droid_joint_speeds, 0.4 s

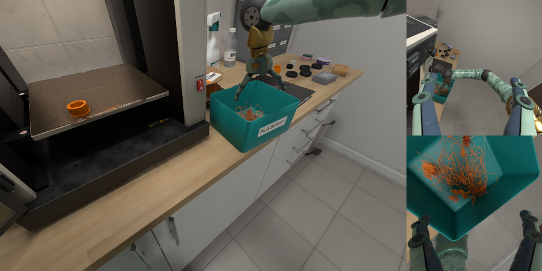R joints 23 69 -37 94 59 -88 146, 310 -409 146, -12 -21 -97, -61 -75 24, 83, tips 0 -58 92, 0 57 92. L joints 120 35 -89 111 -19 26 -111, 295 -107 597, -11 -97 -20, -92 2 39, 83, tips 0 50 96, 0 -49 97. Torso joints 508. Camera 97 -55 345, 59 -48 -65, -63 -78 0

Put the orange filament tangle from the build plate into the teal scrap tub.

[-0.32, 0.53, 0.18, 0.62, 0.42, 0.27, 0.32, 0.00, 0.000, 0.000, 0.000, 0.000, 0.000, 0.000, 0.00, 0.00, 0.00, -0.01, 0.00, 0.00, 0.00, 0.00, 0.000, 0.000, 0.000, 0.000, 0.000, 0.000, 0.000]
